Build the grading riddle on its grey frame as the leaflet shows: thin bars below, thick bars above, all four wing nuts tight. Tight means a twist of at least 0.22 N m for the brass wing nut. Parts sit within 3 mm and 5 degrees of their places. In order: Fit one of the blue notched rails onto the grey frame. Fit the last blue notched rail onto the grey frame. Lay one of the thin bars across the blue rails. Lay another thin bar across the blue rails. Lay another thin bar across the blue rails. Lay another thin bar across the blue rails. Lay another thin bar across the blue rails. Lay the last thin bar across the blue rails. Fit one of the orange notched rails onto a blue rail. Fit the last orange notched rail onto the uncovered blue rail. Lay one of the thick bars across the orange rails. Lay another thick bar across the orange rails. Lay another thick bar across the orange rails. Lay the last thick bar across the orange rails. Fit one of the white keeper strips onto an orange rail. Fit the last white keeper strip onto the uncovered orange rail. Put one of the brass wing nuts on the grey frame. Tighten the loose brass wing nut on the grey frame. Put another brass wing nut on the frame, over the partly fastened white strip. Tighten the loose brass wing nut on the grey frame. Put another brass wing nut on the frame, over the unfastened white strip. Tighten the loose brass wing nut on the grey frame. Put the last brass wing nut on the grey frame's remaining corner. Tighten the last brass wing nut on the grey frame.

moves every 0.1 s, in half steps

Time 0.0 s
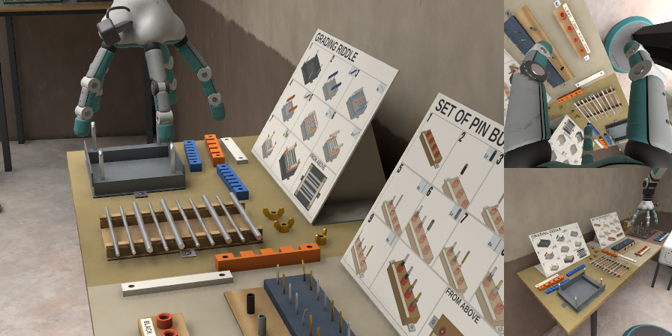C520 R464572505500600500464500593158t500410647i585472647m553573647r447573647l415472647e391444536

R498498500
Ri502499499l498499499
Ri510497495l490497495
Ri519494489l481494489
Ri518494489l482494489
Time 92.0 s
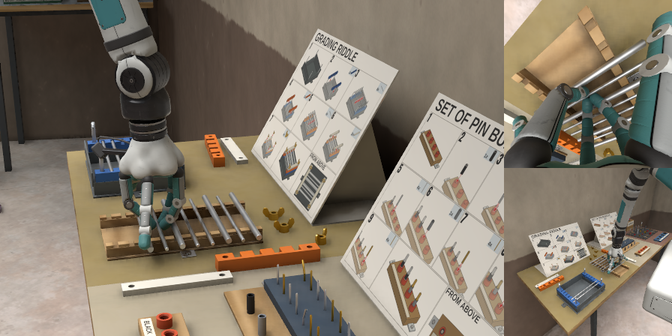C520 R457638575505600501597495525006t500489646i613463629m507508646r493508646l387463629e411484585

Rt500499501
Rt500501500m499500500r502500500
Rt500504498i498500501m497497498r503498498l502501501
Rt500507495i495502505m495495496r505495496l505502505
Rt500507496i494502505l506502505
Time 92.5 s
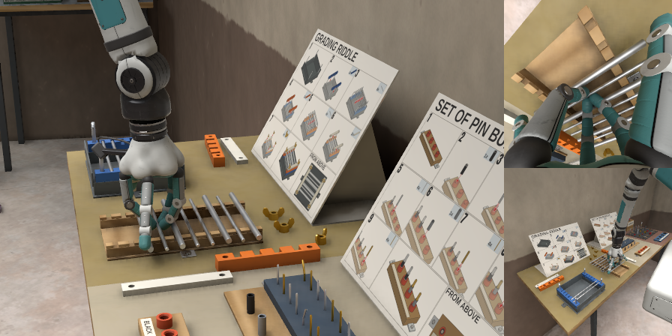C520 R457638575505600501597495525004t500490646i611464631m506507646r493507646l389464631e411484585

R498502500i494502505l506502505
Ri492503506m496496497r504496497l508503506
Ri496501503l504502503
hold
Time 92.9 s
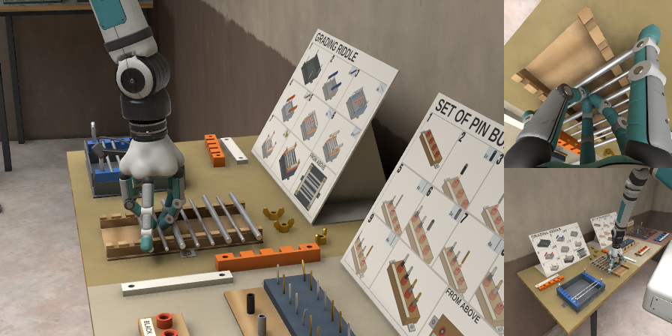C520 R457638575505600501597495525003t500490646i603467638m506507646r493507646l398467638e411484585

hold
Ri497501502l503501502
R498500500500500500500
hold
hold
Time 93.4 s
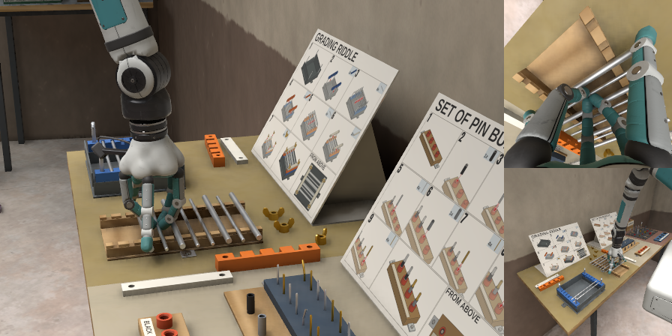C520 R457638575504600501597496525003t500490646i600466640m506507646r493507646l399467639e411484585

R498500502
R498498502
hold
R500498502
hold
R500496502
R498496502
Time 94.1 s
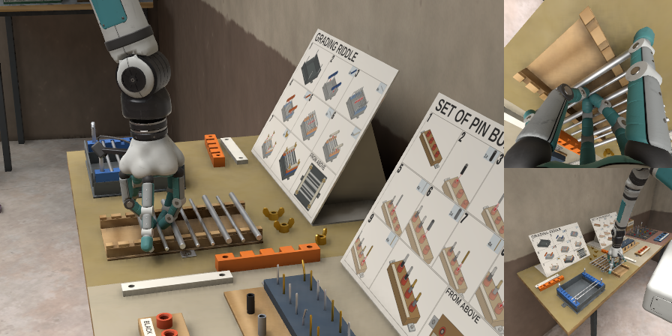C520 R457638575504600501597496525003t500490646i599466640m506507646r493507646l399467639e411483585

R498496502
hold
hold
hold
R500492502
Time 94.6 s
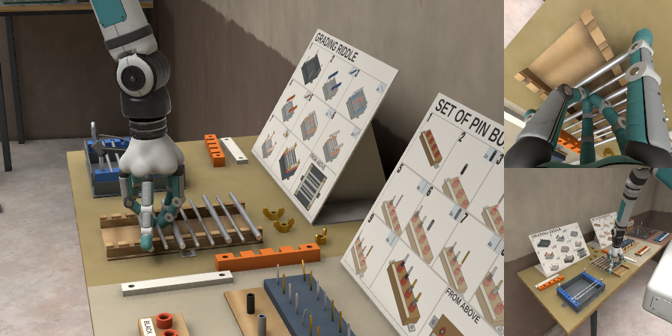C520 R457637575504600501597496525003t500490646i598466641m506507646r493507646l400468640e411483585

R500486502
R498476500
R498468504500500500500
R492454517500500502500
